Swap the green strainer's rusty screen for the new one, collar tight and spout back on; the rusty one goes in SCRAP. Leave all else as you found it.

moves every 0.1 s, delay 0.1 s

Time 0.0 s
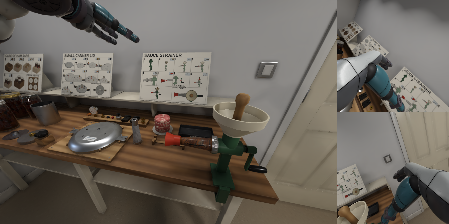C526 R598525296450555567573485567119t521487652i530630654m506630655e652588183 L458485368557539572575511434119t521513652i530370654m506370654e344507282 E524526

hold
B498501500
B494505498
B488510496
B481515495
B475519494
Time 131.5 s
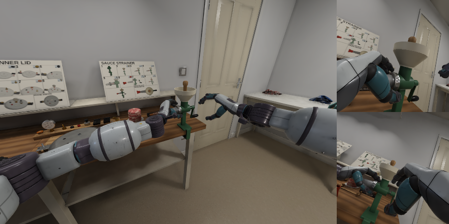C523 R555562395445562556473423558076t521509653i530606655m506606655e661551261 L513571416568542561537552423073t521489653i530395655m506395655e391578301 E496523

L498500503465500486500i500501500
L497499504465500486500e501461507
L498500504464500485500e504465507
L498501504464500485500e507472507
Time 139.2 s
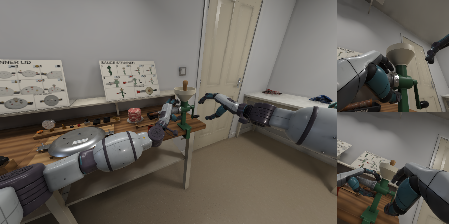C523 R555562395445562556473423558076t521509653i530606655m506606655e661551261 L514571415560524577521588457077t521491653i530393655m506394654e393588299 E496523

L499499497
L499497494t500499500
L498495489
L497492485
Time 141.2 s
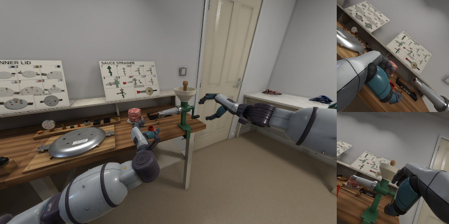C523 R555562395445562556473423558076t521509653i530606655m506606655e661551261 L472585382532516593592519466076t521490653i530393655m506394654e382612276 E496523

L489515495495492487500e519528489
L492511497496494491500e516524490
L496505499e510513495
hold
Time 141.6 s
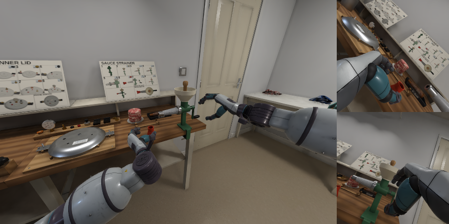C523 R555562395445562556473423558076t521509653i530606655m506606655e661551261 L467591380525517595597500474076t521490653i530394655m506394654e389624271 E496523

hold
hold
L501501502t500497500i500503500m500503500
L502502505t500495500i500505500m500505500
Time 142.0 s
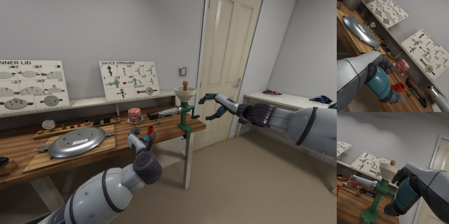C523 R555562395445562556473423558076t521509653i530606655m506606655e661551261 L467592381525517595597501475075t521490653i530394655m506394654e389624271 E496523

L503503510
L504505515t500496500i500505500m500505500
L505506518t500496500i500505500m500505500e508499508
L506506518t500496500e508498509
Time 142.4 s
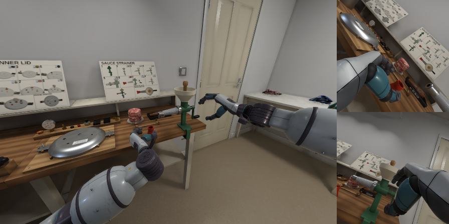C523 R555562395445562556473423558076t521509653i530606655m506606655e661551261 L469593385525517595597501475065t521485653i530399655m506400654e391625272 E496523

L506505517i500502500m500501500e508498508
L505505516t501491499i500506499m500503499e508499506
L503504512t500499500i500501500m500501500e506500504
L502503508e504500503
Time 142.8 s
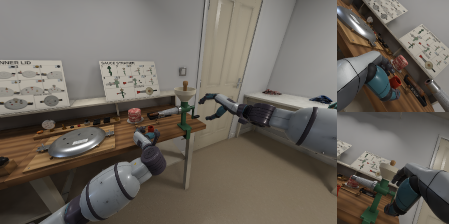C523 R555562395445562556473423558076t521509653i530606655m506606655e661551261 L471596393525517595597501475053t522478653i530405654m506404654e395624276 E496523

Lm500499501
L501500501
hold
hold
Lt500498500i500502500m500502500
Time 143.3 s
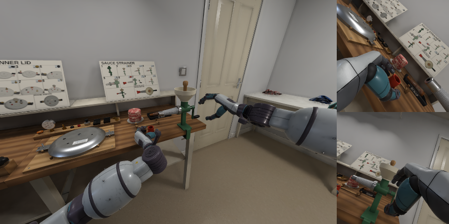C523 R555562395445562556473423558076t521509653i530606655m506606655e661551261 L471596394525517595597501475057t521481653i530404655m506403655e396624276 E496523

Lt500494500i500505500m500505500
Lt500491500i500509500m500509500
Lt500489500i500511500m500511500
Lt500489500i500511500m500511500
Lt500490500i500511500m500511500
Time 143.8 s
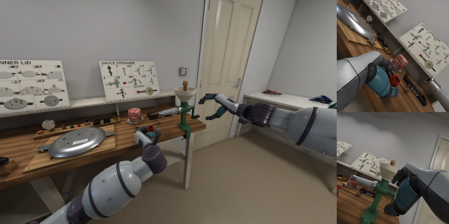C523 R555562395445562556473423558076t521509653i530606655m506606655e661551261 L471596394525517595597501475038t522471653i530414655m506413655e396624276 E496523

Lt500502500i500506500m500500499
Lt500498499i500501499m500502499
Lt500492498i500502499
Lt501487497i500503498m500504499
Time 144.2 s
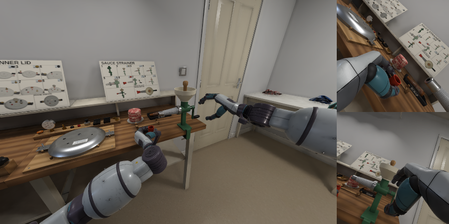C523 R555562395445562556473423558076t521509653i530606655m506606655e661551261 L471596394525517595597501475034t522471654i530419655m506415655e396624276 E496523

Lt501487498i500506499
Lm500505498
L500499500t500489498
L500498500i500507498
